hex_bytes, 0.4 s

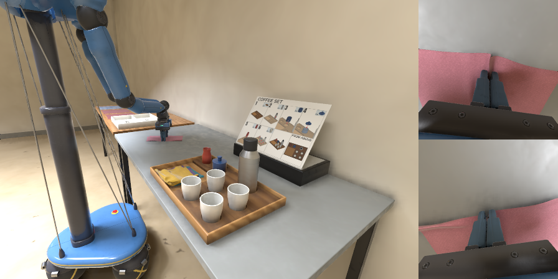R -315 419 1334, 0 100 0, -100 0 -7, 6. L -320 419 1435, 1 100 0, 100 -1 6, 6. Base. Camera 1233, 1 30 96, 100 -2 0

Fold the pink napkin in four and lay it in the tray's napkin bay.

800800800800800800FDD800800800800800800FD5800800800
